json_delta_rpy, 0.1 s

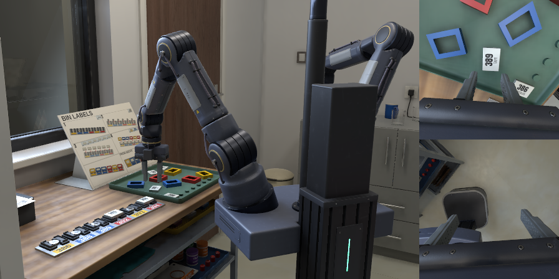R 338 -290 223, 0 0 -100, 0 -100 0, 110. L 394 365 57, 0 0 -100, -53 -85 0, 41. Base. Camera -1039 678 523, 92 -34 -22, -34 -94 0

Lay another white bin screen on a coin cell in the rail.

{"left": {"position": {"x": 5.1, "y": -4.0, "z": -4.2}, "rotation": {"roll": 0.1, "pitch": -0.3, "yaw": 0.8}}}
